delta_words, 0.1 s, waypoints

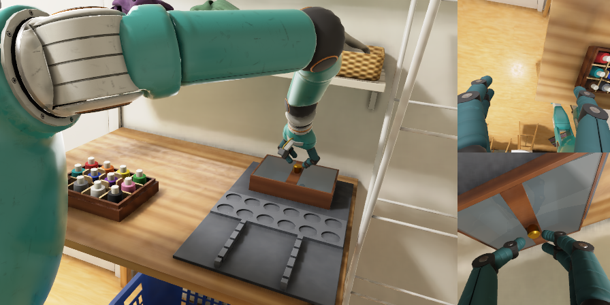R 229 399 958, 20 83 52, -80 -18 58, 26, tips 0 -22 146, 12 21 146, -12 20 146. L -580 289 956, 0 100 0, 96 0 -27, 126, tips 0 75 145, 12 -74 147, -12 -74 147. Base. Camera 498, 3 38 92, 100 -8 0

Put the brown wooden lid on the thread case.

R right 2 down 10 away 5 open 8t500496500i500504500m500504500 L right 0 tipaway 0 B500500500
